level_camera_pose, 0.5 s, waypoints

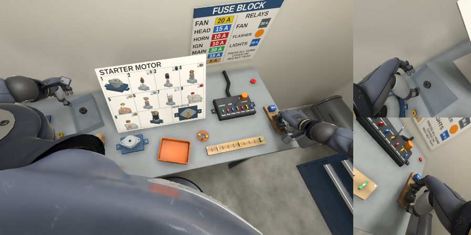R 481 671 301, 23 97 8, -22 -3 97, 37, tips 15 21 124, 23 73 125, 6 72 126, -10 40 66, -21 39 60. L -440 548 369, 0 100 0, 32 0 -95, 44, tips 15 -17 124, 23 -77 125, 6 -76 125, -10 -40 66, -21 -39 60. Base. Head 23 63. Camera 708, 0 89 45, 100 0 0
R620668325523597508478497597037t500500500i500500500m500500500r500500500l500500500 L390637342500600500532500405044t500500500i500500500m500500500r500500500l500500500 B500500500 E500500

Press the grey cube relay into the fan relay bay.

R621668326523597508478497597037m499500500l500500499 L390637342500600500531501405044m500501500l500501500
